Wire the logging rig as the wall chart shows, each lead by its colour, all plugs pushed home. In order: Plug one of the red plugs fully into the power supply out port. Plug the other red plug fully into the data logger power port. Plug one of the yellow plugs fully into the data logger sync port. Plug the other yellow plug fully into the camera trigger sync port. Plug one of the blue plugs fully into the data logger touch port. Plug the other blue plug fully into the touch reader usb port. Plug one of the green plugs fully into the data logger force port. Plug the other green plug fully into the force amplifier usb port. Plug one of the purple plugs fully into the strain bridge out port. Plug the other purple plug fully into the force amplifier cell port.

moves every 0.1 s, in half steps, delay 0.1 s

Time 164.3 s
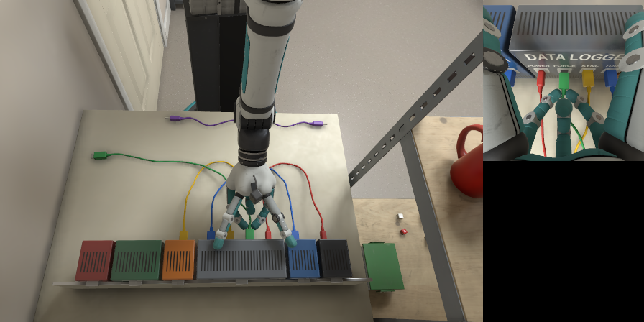C564 R511672296501572430440556557088t500376623i612464629m506509647r513483593l490497647e509526351

Rm493491495l511505494
Rm492490494l513506493
R500498500500500500500m491489492l514507491
Rm489488490l514507490
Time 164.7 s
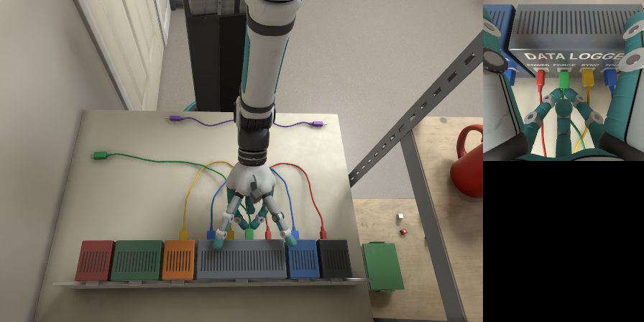C564 R511672296501572431441556557088t500376623i612464629m507508647r513483593l492497647e509526351

Rl514508490
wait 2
R497498499
R496498499
R497498497
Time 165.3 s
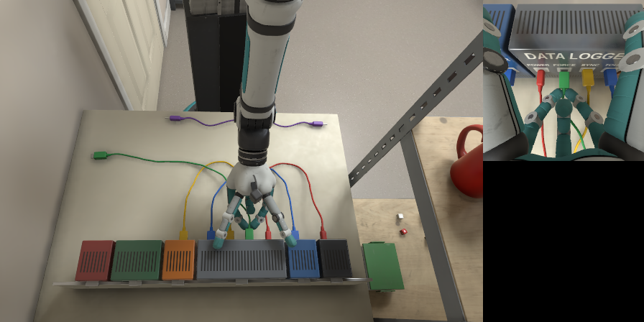C564 R511672296501572431440556558088t500376623i612464629m507508647r513483593l492497647e509526351

R498498494
R498496488m495494495l505502496
R498496482m492491493l507503495
R499494477m491488491l510502493
